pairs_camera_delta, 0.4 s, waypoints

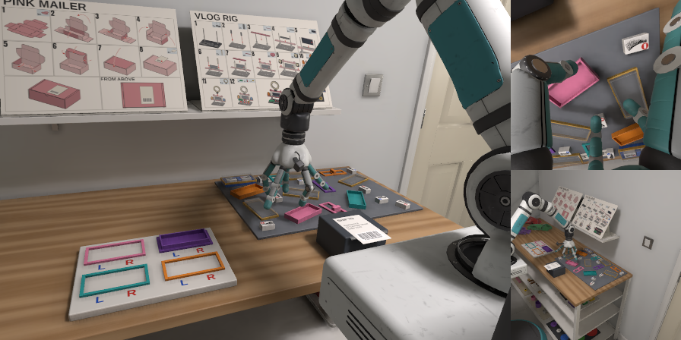R 90 68 923, -4 94 34, -64 -29 71, 82, tips 0 -49 147, 111 -36 131, 29 40 147, -29 40 147, -111 -36 131. Base. Camera 453, 4 -94 -34

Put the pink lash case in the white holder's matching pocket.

position x=+44 y=+17 z=+35 rotation rx=+0.6 ry=-2.6 rz=-1.1 grip=+1 thumb thumb_x=+0 thumb_y=+0 thumb_z=+0 index index_x=+3 index_y=-1 index_z=-3 middle middle_x=+0 middle_y=+1 middle_z=+0 ring ring_x=+0 ring_y=+0 ring_z=+0 little little_x=-3 little_y=-1 little_z=-3 | base forward=+0 left=+0 turn_left=+0.0
